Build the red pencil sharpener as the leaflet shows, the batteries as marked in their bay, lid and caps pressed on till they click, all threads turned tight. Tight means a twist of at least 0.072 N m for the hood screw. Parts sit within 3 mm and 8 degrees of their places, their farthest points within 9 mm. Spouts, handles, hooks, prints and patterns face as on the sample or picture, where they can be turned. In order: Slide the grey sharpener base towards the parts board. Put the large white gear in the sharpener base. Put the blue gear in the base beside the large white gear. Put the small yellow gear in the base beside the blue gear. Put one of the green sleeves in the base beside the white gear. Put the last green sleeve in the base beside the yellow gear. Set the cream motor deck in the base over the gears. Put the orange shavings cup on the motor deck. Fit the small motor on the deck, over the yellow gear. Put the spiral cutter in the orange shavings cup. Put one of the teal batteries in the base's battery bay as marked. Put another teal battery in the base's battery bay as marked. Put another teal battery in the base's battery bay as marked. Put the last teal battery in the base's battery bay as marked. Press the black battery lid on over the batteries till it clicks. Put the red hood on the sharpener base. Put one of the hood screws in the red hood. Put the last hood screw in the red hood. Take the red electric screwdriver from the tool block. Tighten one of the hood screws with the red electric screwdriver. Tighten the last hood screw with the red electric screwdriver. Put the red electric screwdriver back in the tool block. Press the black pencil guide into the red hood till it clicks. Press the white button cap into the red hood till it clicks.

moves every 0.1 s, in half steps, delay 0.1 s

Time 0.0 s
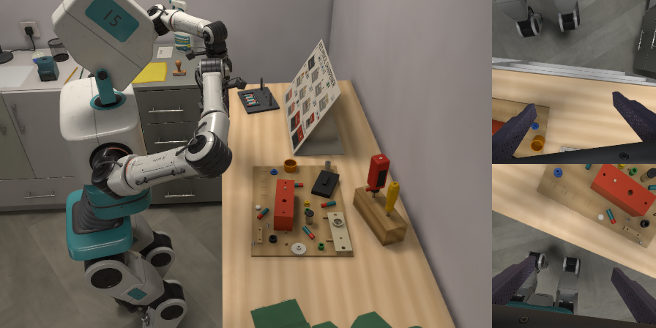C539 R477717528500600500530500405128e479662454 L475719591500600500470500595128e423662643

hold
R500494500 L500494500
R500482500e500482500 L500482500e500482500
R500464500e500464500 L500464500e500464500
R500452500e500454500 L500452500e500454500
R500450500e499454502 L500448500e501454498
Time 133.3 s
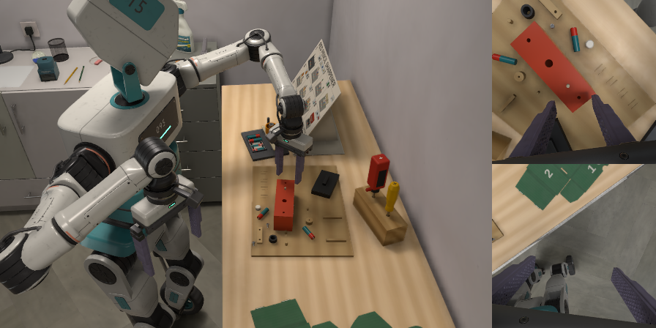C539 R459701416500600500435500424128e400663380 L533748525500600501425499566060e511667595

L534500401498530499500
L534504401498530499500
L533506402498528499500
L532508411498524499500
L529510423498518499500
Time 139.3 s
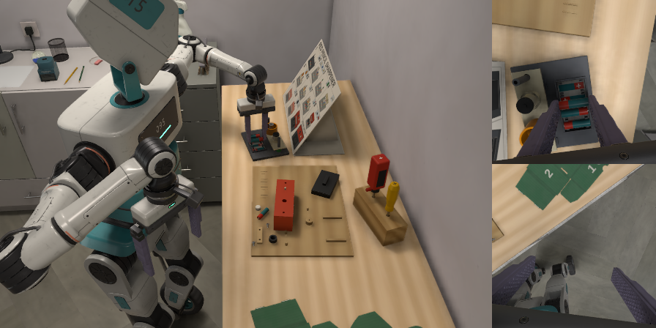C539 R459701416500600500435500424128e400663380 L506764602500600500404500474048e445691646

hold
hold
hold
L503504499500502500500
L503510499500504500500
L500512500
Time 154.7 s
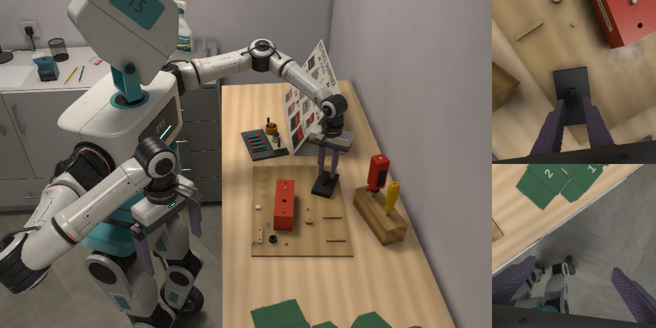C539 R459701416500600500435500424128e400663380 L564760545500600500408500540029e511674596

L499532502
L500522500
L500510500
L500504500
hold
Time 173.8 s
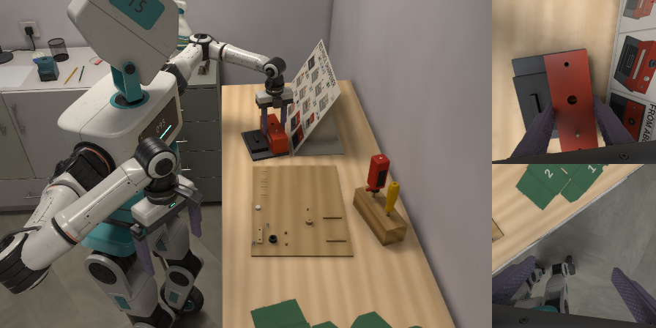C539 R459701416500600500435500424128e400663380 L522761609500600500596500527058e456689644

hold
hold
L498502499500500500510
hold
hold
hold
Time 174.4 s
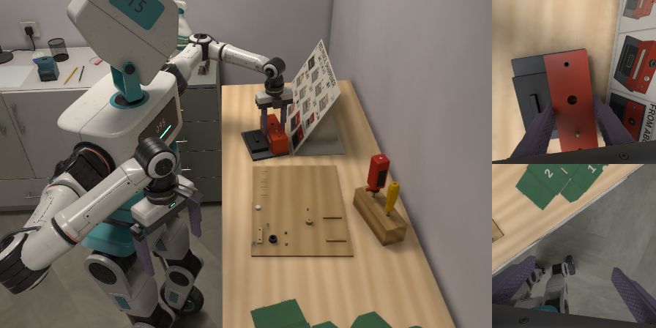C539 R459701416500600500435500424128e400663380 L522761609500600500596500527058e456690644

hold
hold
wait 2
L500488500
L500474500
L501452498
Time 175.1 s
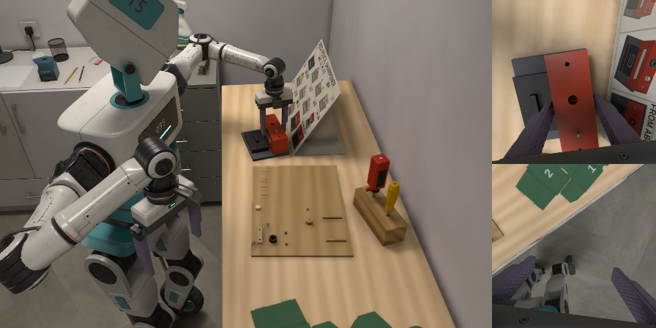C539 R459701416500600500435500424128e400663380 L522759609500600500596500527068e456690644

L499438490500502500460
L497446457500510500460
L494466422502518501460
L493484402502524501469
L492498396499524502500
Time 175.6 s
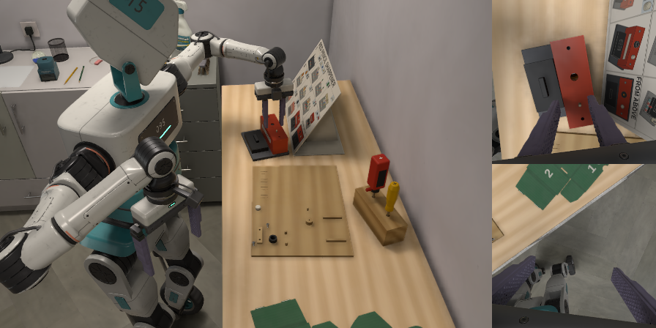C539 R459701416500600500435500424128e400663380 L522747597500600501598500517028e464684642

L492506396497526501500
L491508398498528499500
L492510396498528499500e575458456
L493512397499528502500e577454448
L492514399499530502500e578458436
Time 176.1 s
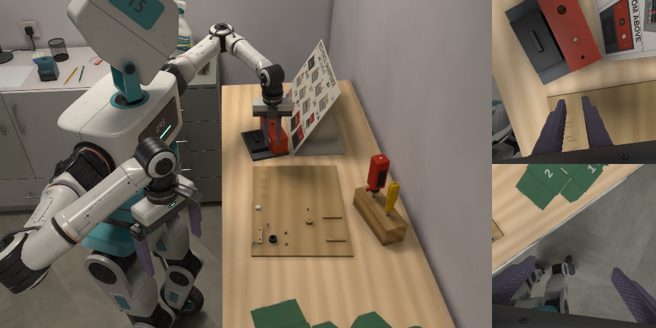C539 R459701416500600500435500424128e400663380 L519749569500600501600500492026e484673632

L493516397498530499500
L493516397497530501500
L493516397497530501500
L493518397498530499500
L492518399498530499500e554488411
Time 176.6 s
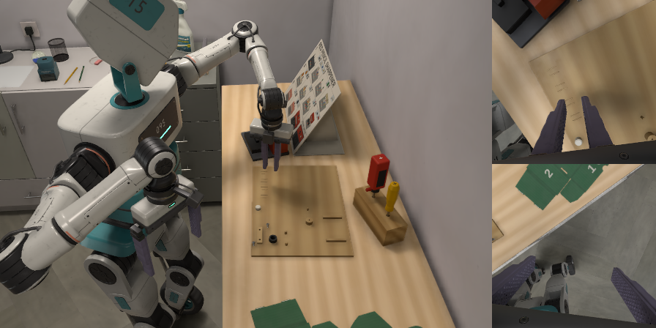C539 R459701416500600500435500424128e400663380 L517753544499600501594501467026e500667615

L494518400497528501500e546492408
L494520400497528501500
L492520399498526499500
L494520400498524499500
L495518410498520499500
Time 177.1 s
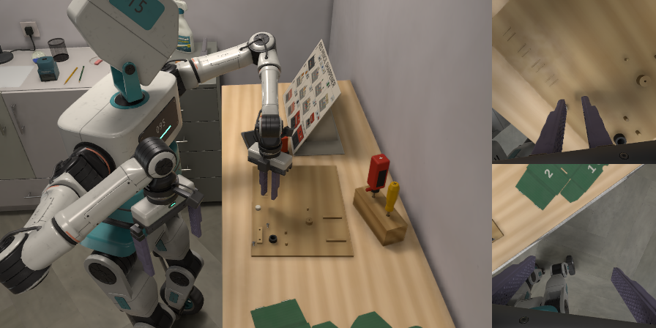C539 R459701416500600500435500424128e400663380 L515759514500600501581501441026e514667582

L493516423498516499500
L495512446498512499500
L498506467
L500502486498502499500
hold
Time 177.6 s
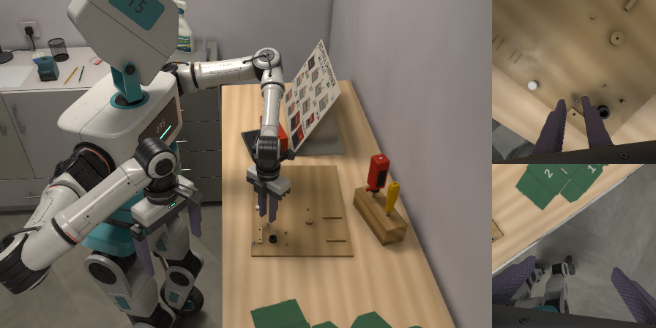C539 R459701416500600500435500424128e400663380 L513762499500600500574500432026e516670569

hold
hold
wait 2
L502500501
hold
L502500501
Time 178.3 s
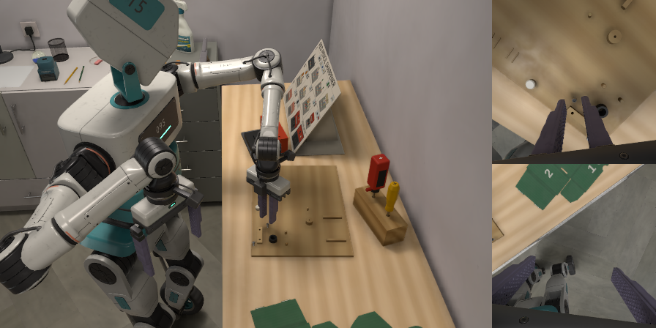C539 R459701416500600500435500424128e400663380 L514762499500600500574500432026e516670570

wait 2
L500506500
L498514499
L499522497
L499526497
L498524499
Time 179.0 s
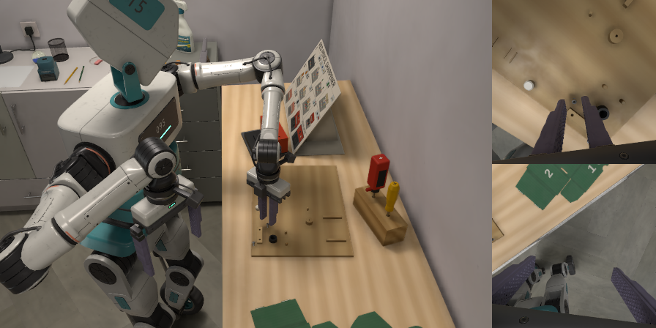C539 R459701416500600500435500424128e400663380 L514765498500600500574500432026e516672569

L500518500
L500510500
hold
hold
L500500500500500500481
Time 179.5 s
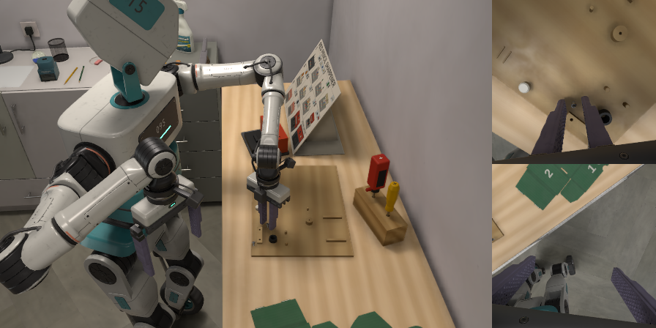C539 R459701416500600500435500424128e400663380 L514769498500600500574500432026e516674568

hold
hold
hold
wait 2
L500500500500500500497
hold
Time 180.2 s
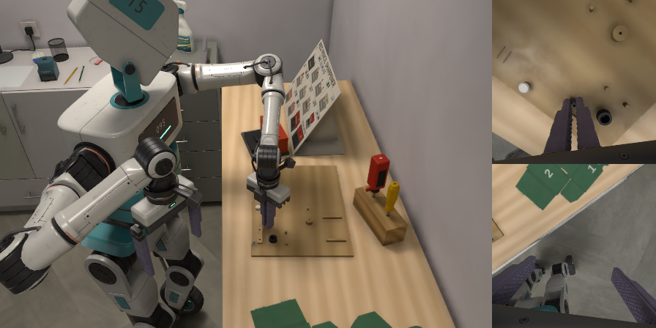C539 R459701416500600500435500424128e400663380 L514769498500600500574500432008e516674568

hold
L500488500e499488502
L501474503e498480503
L501460517500496500500e496474524
L501454539500490500500e494472549
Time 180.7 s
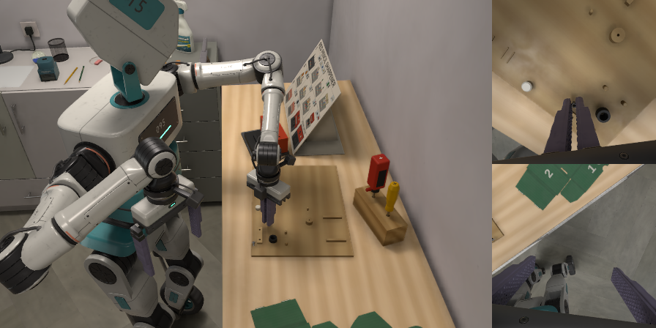C539 R459701416500600500435500424128e400663380 L514765499500600500574500432008e516671569

L502456566499482502500e490474570
L502462588501478503500e484476590
L504472599502476501500
L503478600500474500500
L504480603500472500500
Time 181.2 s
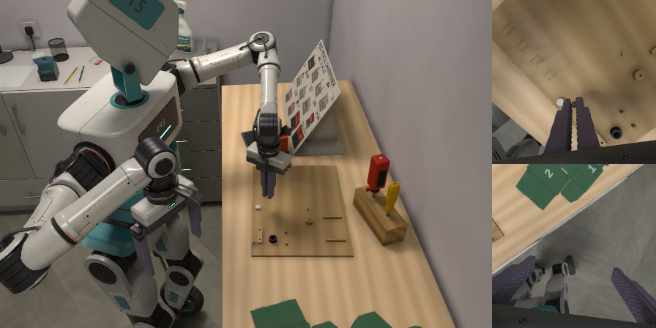C539 R459701416500600500435500424128e400663380 L515754522500600499586499450008e510665595

L504482603502470501500
L504486603502470501500
L504488603502470501500e440510587
L504488603502468501500
L504488603502468501500
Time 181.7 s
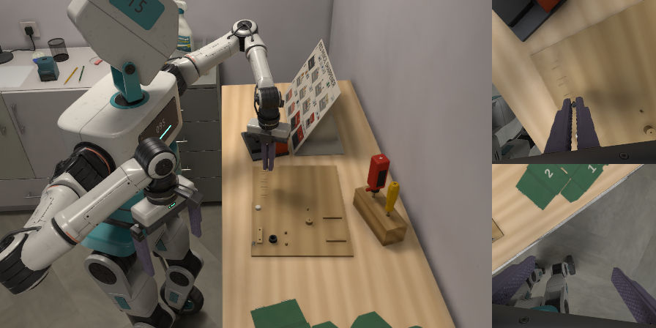C539 R459701416500600500435500424128e400663380 L516750550500600499597500476008e494668622

L503492605503468499500
L503492605503468499500
L504492603502470501500
L506494604502470501500
L506496604504468501500
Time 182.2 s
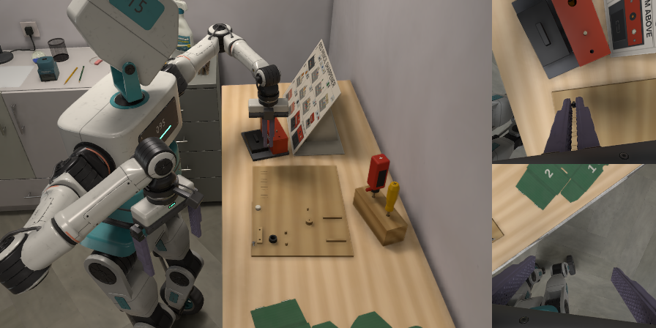C539 R459701416500600500435500424128e400663380 L516748579500600498600500506008e471680640

L504496606504470501500
L506496607502472501500
L504498606502472501500e438540514
L506500604503472499500e447542508
L505502601503474499500
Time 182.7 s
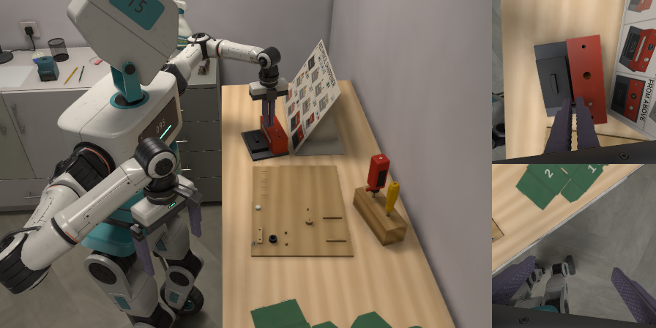C539 R459701416500600500435500424128e400663380 L517747607500600499595500533008e453692645

L503504593502478501500
L505506580502484501500
L504508555503490499500
L502510533503494499500
L500506514
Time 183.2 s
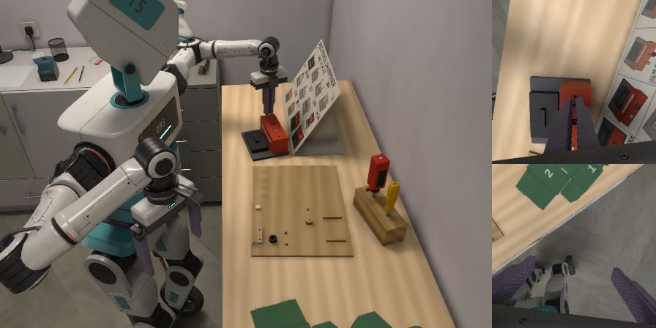C539 R459701416500600500435500424128e400663380 L518749625500600499589501545008e447694645

hold
hold
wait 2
L501500498
hold
hold
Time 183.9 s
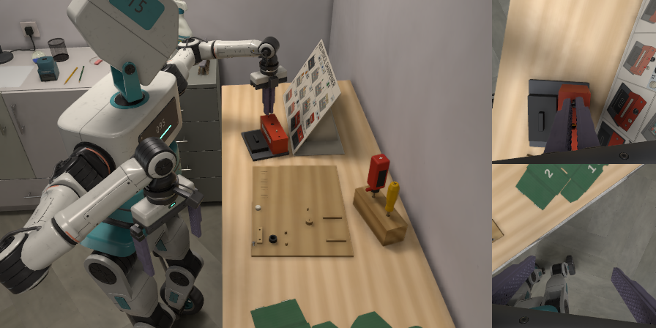C539 R459701416500600500435500424128e400663380 L518749626500600500589500545008e447694645

hold
L500506500
L500510500
L500510500
L500510500e498508499
L500510500
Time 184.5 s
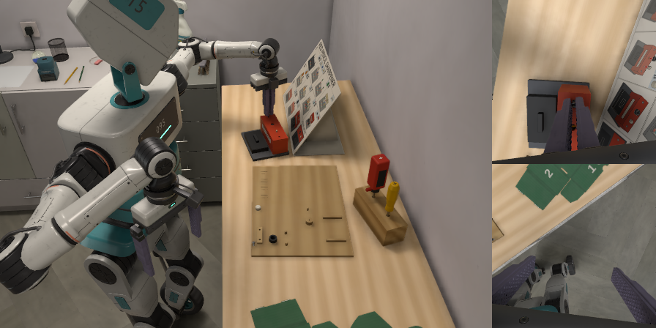C539 R459701416500600500435500424128e400663380 L518751625500600500589500545008e447695645

L500508500
L500508500
L500508500
L500506500
hold
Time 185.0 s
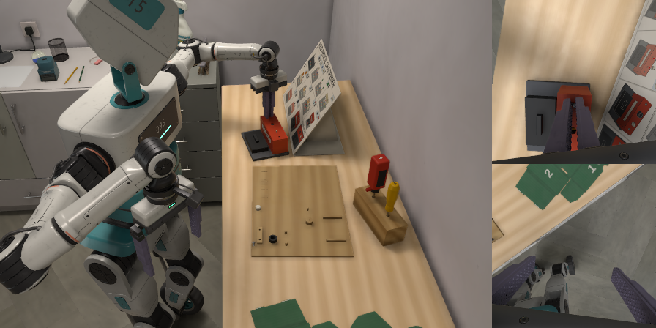C539 R459701416500600500435500424128e400663380 L518753625499600500589500545008e446695645

hold
L500502500500498500508
hold
hold
hold
hold
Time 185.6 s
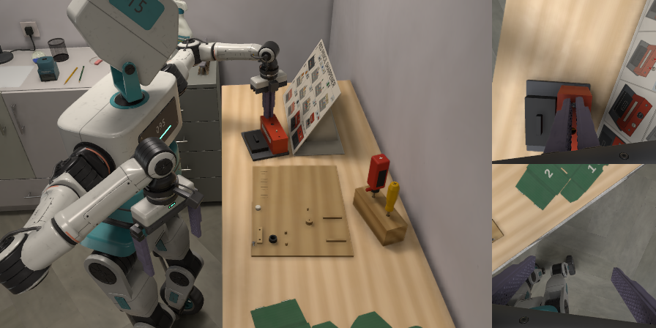C539 R459701416500600500435500424128e400663380 L518753625500600500589500546016e446695645

hold
hold
hold
L501488498
L500476493500502500500
L497472469500508500500
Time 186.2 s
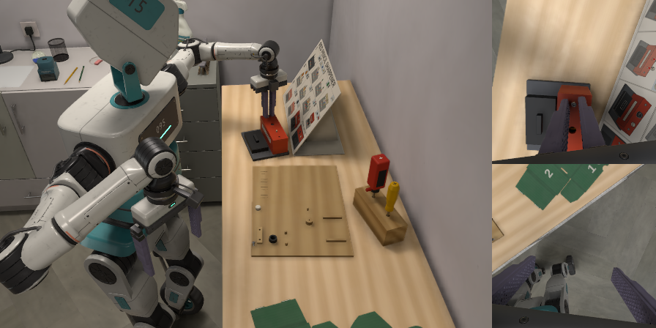C539 R459701416500600500435500424128e400663380 L518751625500600500589500546016e447695645

L494472441500514500510
L491480415500520500500e524488499
L489490400500524500500e535484497
L490498395500526500500e544478495
L490502395497528501500
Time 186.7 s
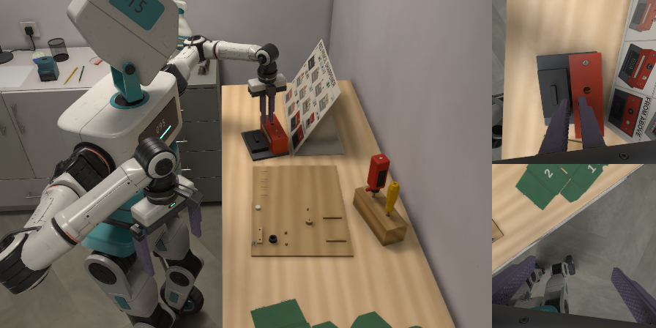C539 R459701416500600500435500424128e400663380 L516747602500600501596499528026e455691644

L488506394497530501500
L487508393499530502500
L489508392497530501500
L488510394497532501500
L488512394497532501500e585444451
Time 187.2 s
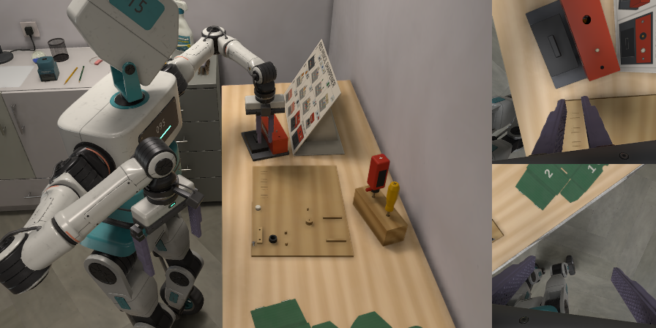C539 R459701416500600500435500424128e400663380 L513748577500600500600500503026e470681640

L491512394498532499500e590442437
L491510394498532499500e588454429
L489512392497534501500e585464415
L491512394497534501500e579468406
L491514394497534501500e570476400
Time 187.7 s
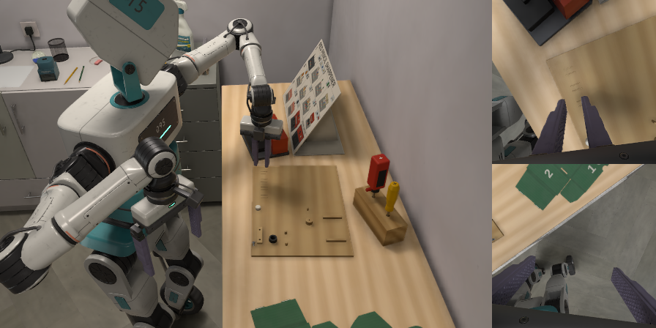C539 R459701416500600500435500424128e400663380 L509752545500600501595501469026e498666616

L489514392497532501500
L489514392498532499500
L491514394498532499500
L491516394497530501500
L491516394497530501500
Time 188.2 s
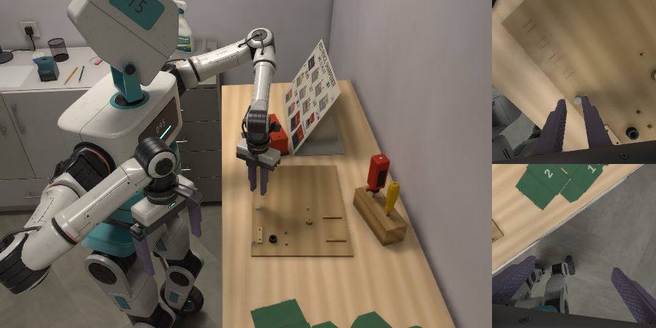C539 R459701416500600500435500424128e400663380 L506756517500600501582501443026e512664587

L490516395498528499500e518508392
L490516395498526499500e510510394
L490516395497526501500e503516401
L491514405497522501500
L492512421498518499500
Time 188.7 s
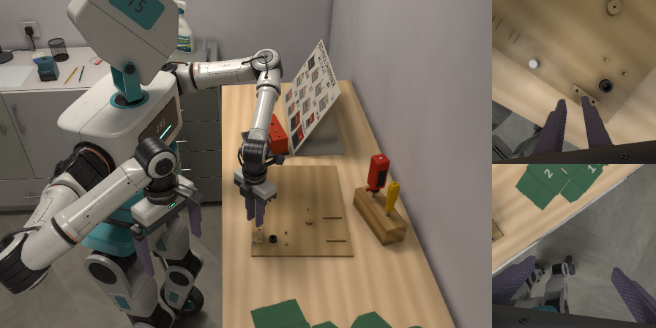C539 R459701416500600500435500424128e400663380 L503761489499600501565501424026e515668558

L497510443497512498500
L498506463497506498500
L499502483498502499500
hold
hold
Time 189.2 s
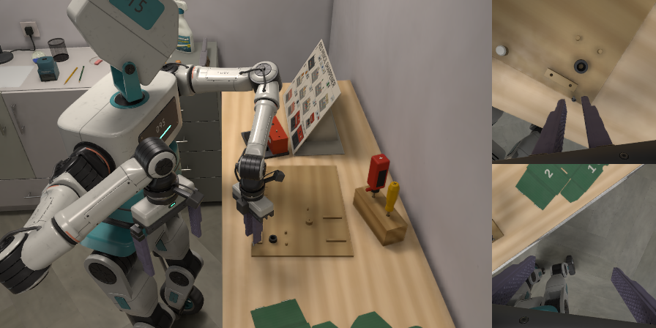C539 R459701416500600500435500424128e400663380 L502762480500600500561500420026e513670550

hold
hold
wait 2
L501500503
hold
hold
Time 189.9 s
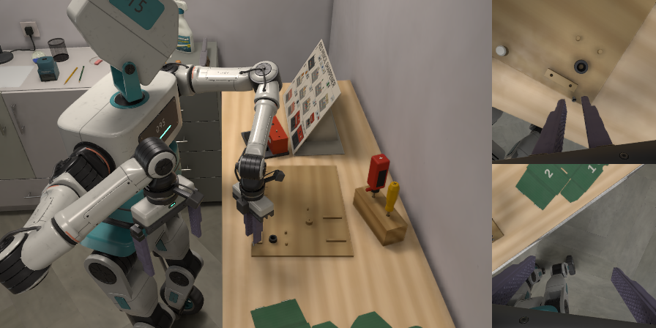C539 R459701416500600500435500424128e400663380 L503762480500600500561500421026e513670551

hold
L498506499
L499514497
L501522498
L500526500
L500524500
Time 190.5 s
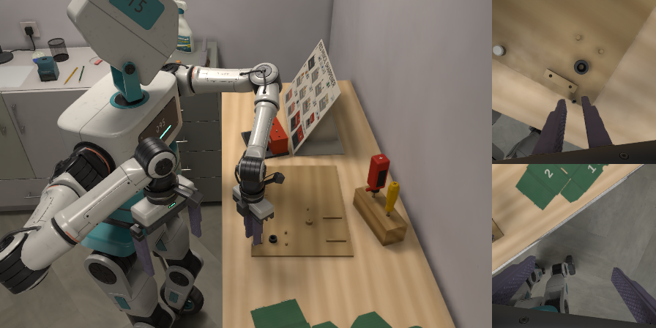C539 R459701416500600500435500424128e400663380 L503765480500600500561500421026e514673550

L500518500
L500510500
hold
hold
L500498500500500500481
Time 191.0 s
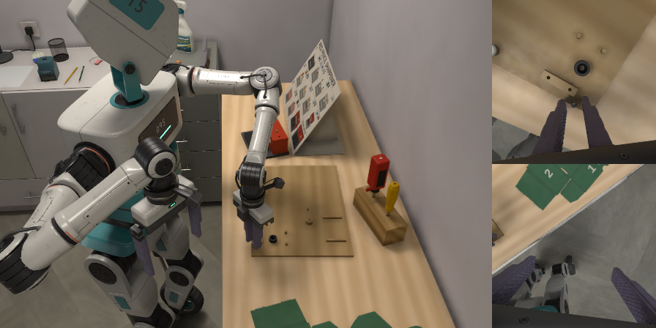C539 R459701416500600500435500424128e400663380 L503769480500600500561500421026e514674549

hold
hold
L500500500
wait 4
L500490500
L501476503
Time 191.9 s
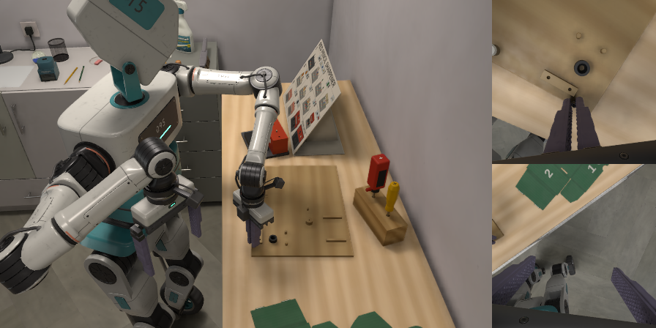C539 R459701416500600500435500424128e400663380 L503768480500600500561500421008e514674549

L503460517500496500500
L507452536500490500500
L514454562500484500500
L519462584500480500500
L520470597502476501500
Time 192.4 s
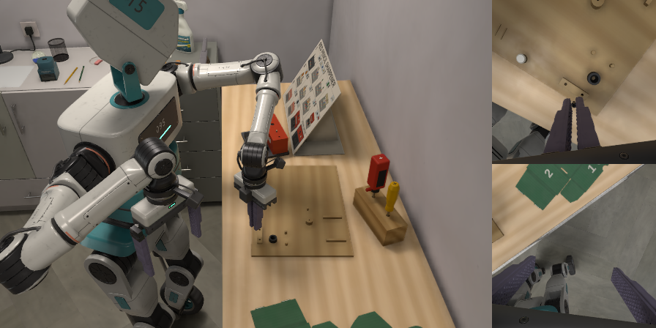C539 R459701416500600500435500424128e400663380 L505757493501600499569499428008e515666564

L520474600502474501500
L520480600502474501500e486480601
L522484601502472501500
L522486601502472501500
L522486601502472501500
